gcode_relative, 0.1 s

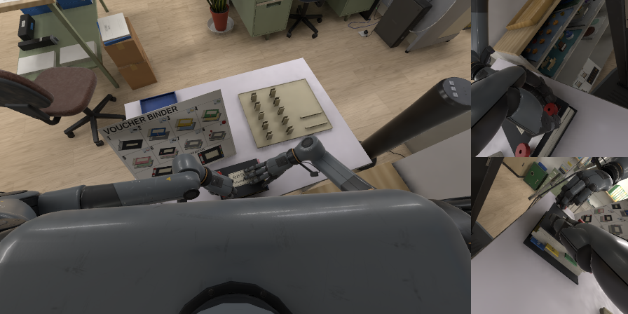R 323 -156 726, -2 24 -97, -25 94 24, 28, tips 58 103 74, 33 143 96, 6 153 101, -22 145 97. L 246 36 785, -1 1 -100, 24 97 0, 22, tips 17 -29 123, 25 -69 124, 6 -68 125, -13 -40 66. Base. Head -4 68. Camera 104 -3 1500, 38 -3 -93, -7 -100 0

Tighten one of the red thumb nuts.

T1 G91 G1 X0.0 Y0.0 Z0.0 A0.0 B0.0 C0.0 S12.4
T2 G91 G1 X0.4 Y-0.2 Z0.0 A0.1 B-0.2 C-12.7 S16.5
T2 M100 (thumb) 0.0 2.4 1.0
T2 M100 (index) 0.0 1.0 0.4
T2 M100 (middle) 0.0 -2.8 0.7
T2 M100 (ring) 0.2 0.0 0.9
